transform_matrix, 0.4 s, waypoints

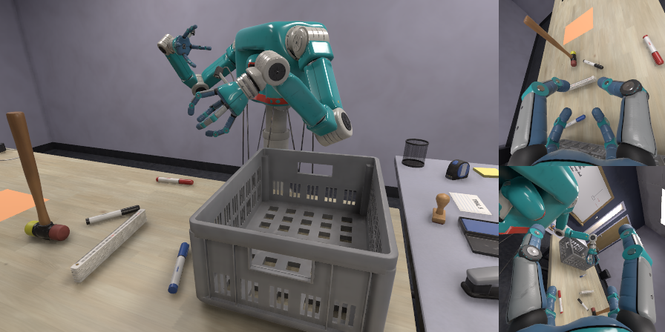R 335 -81 1204, -36 93 -7, 93 36 9, 126, tips 0 -73 123, 72 0 123, 0 72 123, -72 0 123. L 459 478 1017, 79 -22 -57, -25 -97 3, 57, tips 0 39 123, 32 0 122, 0 -32 122, -32 0 122. Camera 616 1168 1169, -35 -86 -36, -92 39 -2
right matrix: -0.108 0.927 -0.358 0.335 0.033 0.363 0.931 -0.081 0.994 0.088 -0.070 1.204; gripper: 0.126; thumb: 0.000 -0.073 0.123; index: 0.072 0.000 0.123; middle: 0.000 0.072 0.123; ring: -0.072 0.000 0.123
left matrix: 0.558 -0.249 0.792 0.459 -0.121 -0.968 -0.219 0.478 0.821 0.026 -0.570 1.017; gripper: 0.057; thumb: 0.000 0.039 0.123; index: 0.032 0.000 0.122; middle: 0.000 -0.032 0.122; ring: -0.032 0.000 0.122

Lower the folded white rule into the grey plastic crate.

right matrix: -0.108 0.927 -0.359 0.334 0.033 0.364 0.931 -0.080 0.994 0.089 -0.070 1.204
left matrix: 0.819 0.030 0.572 0.580 0.049 -0.999 -0.018 0.476 0.571 0.043 -0.820 0.932; gripper: 0.065; index: 0.039 0.000 0.123; middle: 0.000 -0.039 0.123; ring: -0.039 0.000 0.123
